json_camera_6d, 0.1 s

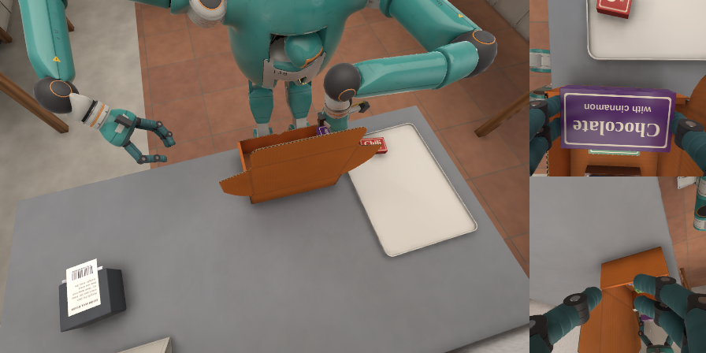R -263 -70 649, 66 40 64, 16 -90 40, 29, tips 0 -24 145, 12 23 146, -12 23 147. L 191 -106 713, 16 35 92, 23 89 -38, 93, tips 0 55 146, 12 -56 147, -12 -56 147. Base. Camera 753, -1 -40 -92
{"right": {"position": [-0.263, -0.070, 0.649], "rotation": [-0.735, 0.159, 0.659, 0.162, -0.903, 0.398], "gripper": 0.029, "thumb": [0.000, -0.024, 0.145], "index": [0.012, 0.023, 0.146], "middle": [-0.012, 0.023, 0.147]}, "left": {"position": [0.191, -0.106, 0.713], "rotation": [0.961, -0.271, -0.058, 0.229, 0.895, -0.383], "gripper": 0.093, "thumb": [0.000, 0.055, 0.146], "index": [0.012, -0.056, 0.147], "middle": [-0.012, -0.056, 0.147]}, "base": [0.000, 0.000, 0.000]}

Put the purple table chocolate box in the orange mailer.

{"right": {"position": [-0.263, -0.070, 0.649], "rotation": [-0.734, 0.160, 0.660, 0.162, -0.903, 0.399], "gripper": 0.030, "thumb": [0.000, -0.024, 0.145], "index": [0.012, 0.023, 0.146], "middle": [-0.012, 0.023, 0.147]}, "left": {"position": [0.142, -0.096, 0.709], "rotation": [0.962, -0.269, -0.054, 0.228, 0.894, -0.386], "gripper": 0.078, "thumb": [0.000, 0.020, 0.142], "index": [0.012, -0.026, 0.146], "middle": [-0.012, -0.028, 0.146]}, "base": [0.000, 0.000, 0.000]}
